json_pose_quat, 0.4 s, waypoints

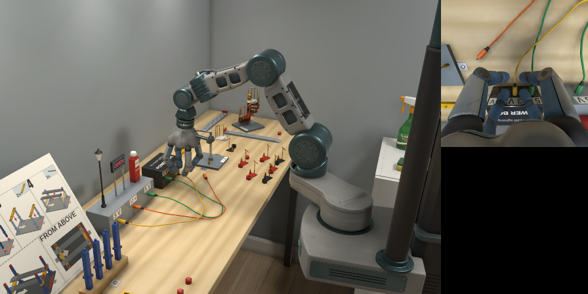R 607 -183 63, 8 -1 -100, 81 59 6, 35, tips 0 -27 158, 26 0 158, 0 27 158, -27 0 158. Base. Camera 145 1154 780, 22 -89 -41, -97 -25 2
{"arm": {"position": [0.607, -0.183, 0.063], "rotation": [0.037, 0.454, 0.890, 0.014], "gripper": 0.035, "thumb": [0.000, -0.027, 0.158], "index": [0.026, 0.000, 0.158], "middle": [0.000, 0.027, 0.158], "ring": [-0.027, 0.000, 0.158]}, "base": [0.000, 0.000, 0.000]}

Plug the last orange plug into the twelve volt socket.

{"arm": {"position": [0.567, -0.201, 0.070], "rotation": [0.103, 0.627, 0.772, 0.012], "gripper": 0.050, "thumb": [0.000, -0.034, 0.158], "index": [0.034, 0.000, 0.158], "middle": [0.000, 0.034, 0.158], "ring": [-0.034, 0.000, 0.158]}}
